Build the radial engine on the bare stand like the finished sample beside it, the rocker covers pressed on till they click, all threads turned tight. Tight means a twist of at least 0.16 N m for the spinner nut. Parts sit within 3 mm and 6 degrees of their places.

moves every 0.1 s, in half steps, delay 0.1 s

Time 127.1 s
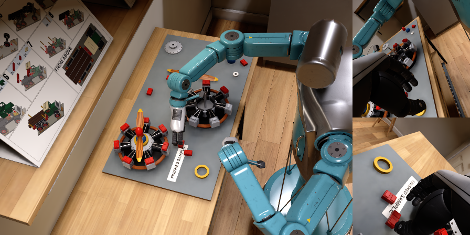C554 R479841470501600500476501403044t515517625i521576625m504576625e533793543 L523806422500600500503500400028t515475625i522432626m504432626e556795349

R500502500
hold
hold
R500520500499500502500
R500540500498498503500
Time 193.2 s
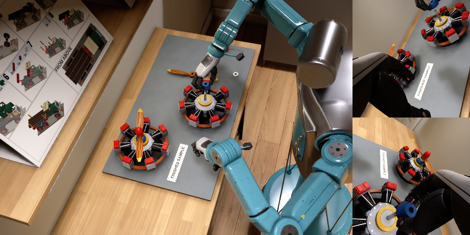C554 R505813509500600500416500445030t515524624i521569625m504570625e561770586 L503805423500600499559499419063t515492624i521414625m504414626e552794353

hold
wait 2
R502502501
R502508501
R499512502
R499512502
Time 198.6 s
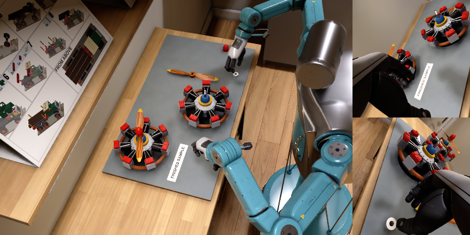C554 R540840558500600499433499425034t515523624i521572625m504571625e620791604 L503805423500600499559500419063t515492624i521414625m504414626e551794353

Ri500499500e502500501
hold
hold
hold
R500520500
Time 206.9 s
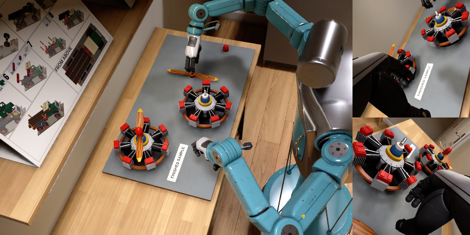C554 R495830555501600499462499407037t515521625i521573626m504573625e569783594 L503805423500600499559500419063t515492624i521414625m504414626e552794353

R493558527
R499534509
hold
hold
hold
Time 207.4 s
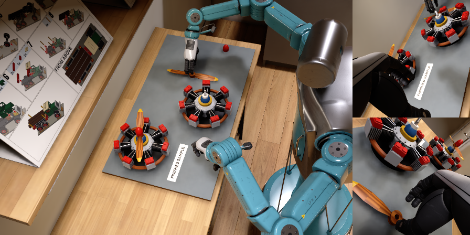C554 R493842562500600499468500405038t515520625i521573626m504573625e567788593 L503805423500600499559500419063t515492624i521414625m504414626e552794353

R498520499
R498540499
R500546500
R499540502502500501500t500505500i500497500m500497500
R500528500t500507500i500494500m500495500
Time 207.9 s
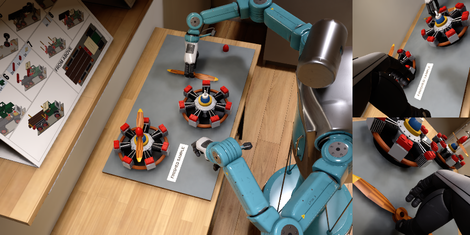C554 R493849562500600500468500405038t515521625i521573626m504573625e567792593 L503805423500600499559499419063t515492624i521414625m504414626e552794353

R500516500m500495500
R500506500t500506500i500494500m500495500
Rt500505500i500494500m500495500
Rt500505500i500494500m500495500
Rt500500499i500499500m500495500
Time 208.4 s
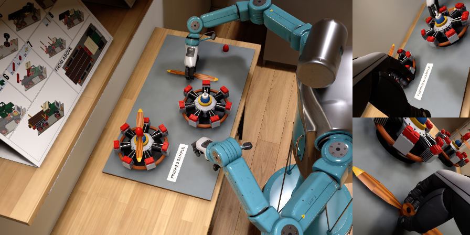C554 R493852562500600500468500405023t515528625i521566626m504566625e567792593 L503805423500600499559500419063t515492624i521414625m504414626e552794353

Rt501507498i500496499m500498499
Rt501513496i499493497m500497498
Rt501516496i499491497
Rt501512497i499493498
Ri500496499m501494498
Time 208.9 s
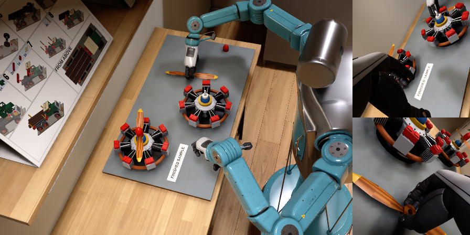C554 R493852562500600500468500405017t516531624i521562625m504566626e567792593 L503805423500600499559499419063t515492624i521414625m504414626e552794353

R500486500e502488501
R500464497t500509498e503478502
R505434486500512500500
R512412469500528500500
R525404452500544500500
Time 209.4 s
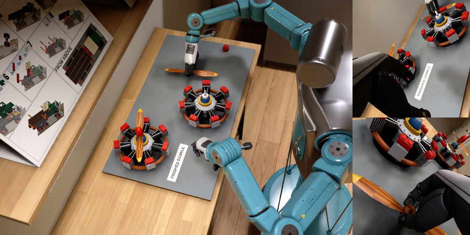C554 R493845561500600500465500406018t516531624i521562625m504566626e568789594 L503805423500600499559499419063t515492624i521414625m504414626e552794353

R542410436500558500500t500511497i500495499
R552422429498566499500t500513496i500494498m500493497
R554432426497570500500t500514495i499493498m500492497
R548442424497570500500i499493498
R533448418498572499500e481462489 Le501500498
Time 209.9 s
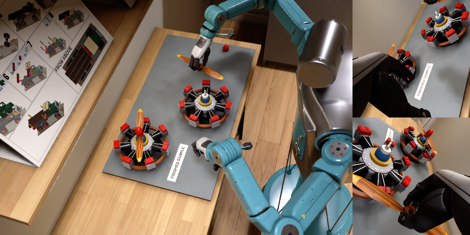C554 R504823546500600501423500436017t516531624i521561625m504566625e581781600 L503805423500600499559499419063t515492624i521414625m504414626e552794353

R517452413498574499500e442448467
R494458406498576499500e408436440
R480464401498578499500e388430413
R477476399498580499500e384432388
R482488405499574502500e398446378
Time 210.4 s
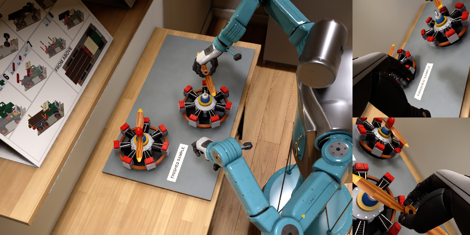C554 R506810520501600501400501504017t516532624i521561625m504566625e559764582 L503805423500600499559499419063t515492624i521414625m504414626e552794353

R494514434499554502500e431472408
R502532464499530502500
R501526488500512500500
R500510497500504500500
hold
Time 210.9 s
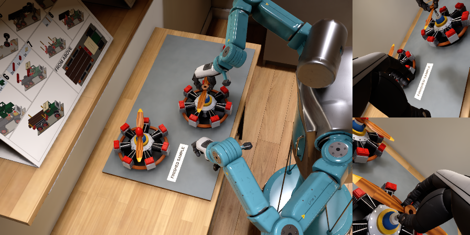C554 R504814508500600501407500537017t516532624i521561625m504566625e548761568 L503805423500600499559499419063t515492624i521414625m504414626e552794353

hold
hold
R500504500499500502500t499513496
R501508498498500503500
R500512500498502503500
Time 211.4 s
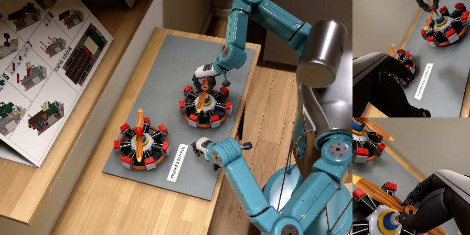C554 R504814508499600500407499538017t515532624i521561625m504566625e548761569 L503805423500600499559500419063t515492624i521414625m504414626e552794353

R500512500
R500512500
R500512500
R500512500
R500512500
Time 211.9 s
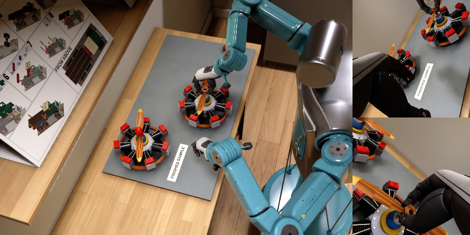C554 R504818508498600499408499539017t515532624i521561625m504566625e548762569 L503805423500600499559499419063t515492624i521414625m504414626e552794353

R500512500
R500512500
R500512500
R500512500
R500512500
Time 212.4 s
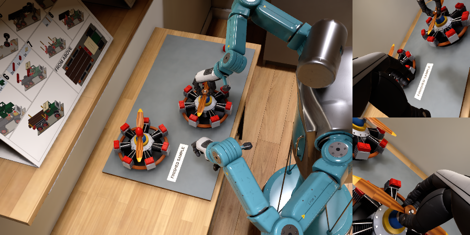C554 R504821508498600499408499539017t515532624i521561625m504566625e547764569 L503805423500600499559499419063t515492624i521414625m504414626e552794353

R500512500
R500508500
hold
hold
Rt499509498i500496499m501494498
R500500500t500503499i500499499m500498499
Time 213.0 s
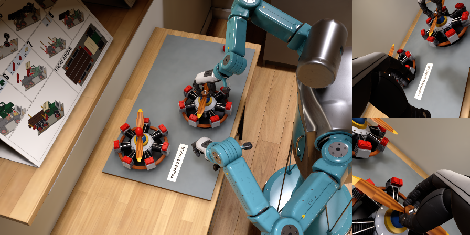C554 R504823508498600499408498539017t515531624i521561625m504566625e547765569 L503805423500600499559500419063t515492624i521414625m504414626e552794353

Rt500499500i500501500m500501500
R500498500t500499500i500502500m500501500
Rt500499500i500502500m500502500
R500496500t500498500i500503500m500502500
R500488500t500494500i500507500m500506500
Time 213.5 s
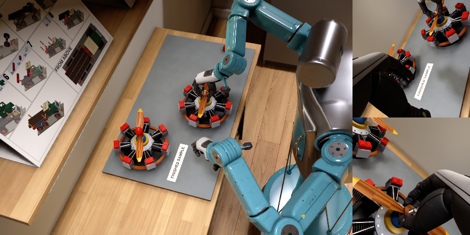C554 R504822508498600499408499539022t515529624i521563625m504568626e547765569 L503805423500600499559499419063t515492624i521414625m504414626e552794353

R499478502t500497500i500504500m500502500
R501464508500498500500t500493500i500507500m500505500
R506452522500492500500m500502499
R520462561500482500500t501496500e560492571
R531482600500470500500
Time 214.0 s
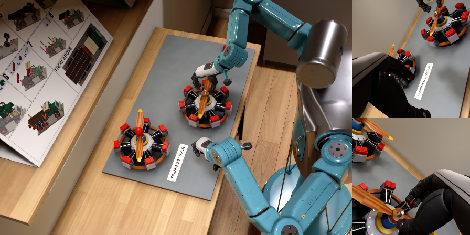C554 R505814511498600499406498535036t514522624i521572625m504573625e550763571 L503805423500600500559500419063t515492624i521414625m504414626e552794353

R539502623500464500500
R539514626501462498500t500502500i500499500m500498500
R539520623501462498500t500504500m500500501
R539524623501462498500t500508499i500496500m500499500
R539528623501464498500t500501500i500501500
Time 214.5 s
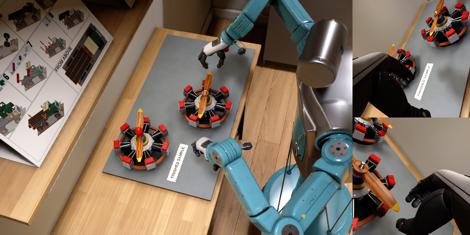C554 R515816542499600499400499503034t515523624i521572625m504573625e581774599 L503805423500600500559500419063t515492624i521414625m504414626e552793353

R537530622501464498500t500505499i500497499m500497499
R537534622501464498500t500496501i500501501m500498501e614552507
R537536622503462500500t500494501i500503501m500501501e594546497
R537540619503462500500e572540493
R537544616503464500500i500502500m500502500e550528492
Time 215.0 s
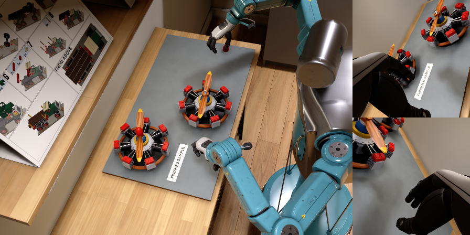C554 R526826577500600499406499467036t515522625i521573626m504572626e616791604 L503805423500600500559500419063t515492624i521414625m504414626e552794353

R536552613503466500500e535518493
R532558605503468500500e518510496
R523562577503476500500e507508498
R513556544503484500500
R505534516
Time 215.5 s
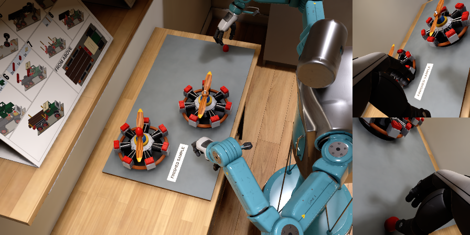C554 R533840600500600499416500446038t515520625i521573626m504573626e621795603 L503805423500600499559500419063t515492624i521414625m504414626e552794353

R502512504
R500502500
hold
hold
R500520500
R500538500
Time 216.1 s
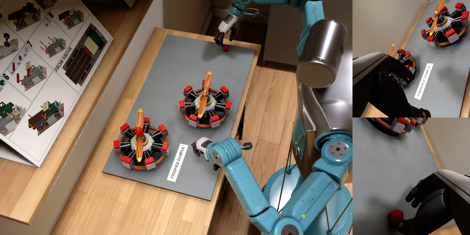C554 R533843600500600500417500445038t515520625i521573626m504573626e621795603 L503805423500600499559500419063t515492624i521414625m504414626e552794353

R500544500
R498538499t500505500i500497500m500497500
R500526500t500507500i500494500m500495500
R500516500m500495500
Rt500506500i500494500m500494500
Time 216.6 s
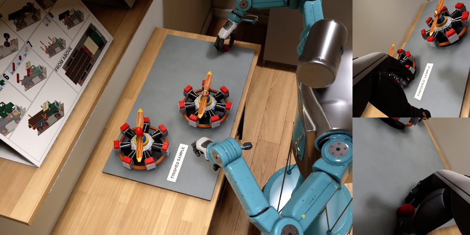C554 R533852600500600500417500445028t515526625i521568626m504569626e621794603 L503805423500600499559499419063t515492624i521414625m504414626e552794353

Rt500505500i500494500m500494500
R500500500t500505500i500494500m500494500
Rt500501499i500498499m500499499
Rt500507498i500497499m500499499
Rt501512496i499494498m501497498
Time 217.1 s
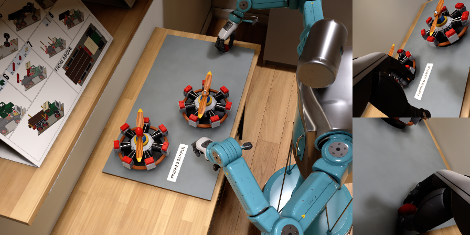C554 R533852600500600500417500445022t515528625i521564626m504565626e621794603 L503805423500600499559500419063t515492624i521414625m504414626e552794353

Rt501515496i499492498
Rt501513496m501495498
Ri500491497
R498488496498498499500
R497466490498494499500
